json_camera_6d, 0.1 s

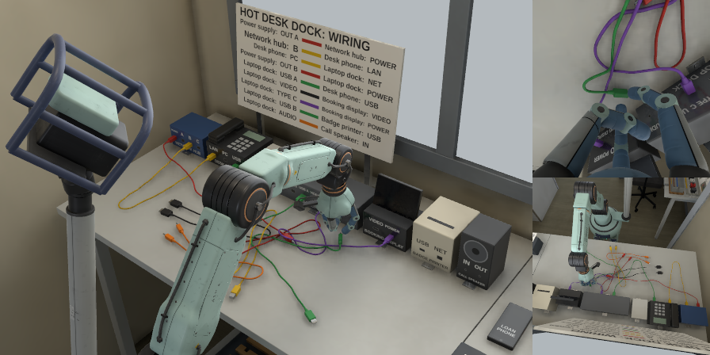R 181 135 1749, 12 73 68, 36 -67 66, 29, tips 0 28 102, 17 10 147, -17 9 147. Base. Camera 1179, -7 -81 -58
{"arm": {"position": [0.181, 0.135, 1.749], "rotation": [-0.927, -0.164, 0.338, 0.357, -0.665, 0.656], "gripper": 0.029, "thumb": [0.000, 0.028, 0.102], "index": [0.017, 0.010, 0.147], "middle": [-0.017, 0.009, 0.147]}, "base": [0.000, 0.000, 0.000]}

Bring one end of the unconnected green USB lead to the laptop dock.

{"arm": {"position": [0.183, 0.137, 1.748], "rotation": [-0.971, -0.080, 0.224, 0.221, -0.651, 0.727], "gripper": 0.028, "thumb": [0.000, 0.028, 0.102], "index": [0.016, 0.010, 0.147], "middle": [-0.016, 0.009, 0.147]}, "base": [0.000, 0.000, 0.000]}
